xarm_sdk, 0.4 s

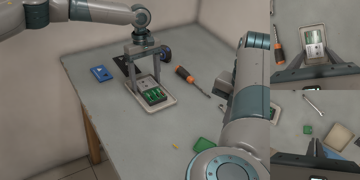R 776 -88 142, 0 0 -100, 35 -94 0, 8. L 762 302 33, 0 -23 -97, -100 2 0, 90. Camera 321 -373 713, 37 65 -66, 87 -50 0
right.set_servo_cartesian([776.4, -87.7, 142.1, -179.9, 0.2, 20.2])
right.set_gripper_position(50)
left.set_servo_cartesian([761.6, 302.0, 33.0, -179.7, -13.3, -91.5])
left.set_gripper_position(596)

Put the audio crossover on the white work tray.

right.set_servo_cartesian([776.4, -87.7, 142.3, -179.8, 0.2, 20.3])
right.set_gripper_position(58)
left.set_servo_cartesian([761.5, 308.7, 110.6, -179.8, -13.3, -91.5])
